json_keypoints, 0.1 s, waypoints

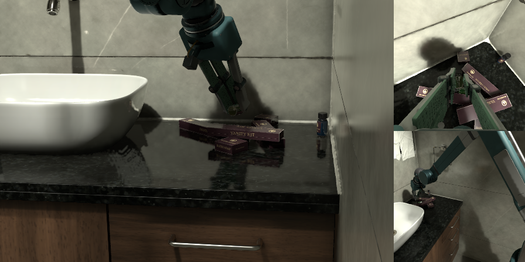R 970 429 80, 49 11 -86, 25 -97 2, 23. Camera 45 -712 400, 56 79 -26, 81 -58 -2
{"arm": {"points": [910.6, 415.0, 183.4, 964.3, 449.2, 79.5, 975.0, 408.1, 80.2]}}

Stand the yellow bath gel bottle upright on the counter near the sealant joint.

{"arm": {"points": [881.6, 367.4, 210.8, 916.3, 406.2, 101.4, 934.7, 379.0, 102.5]}}
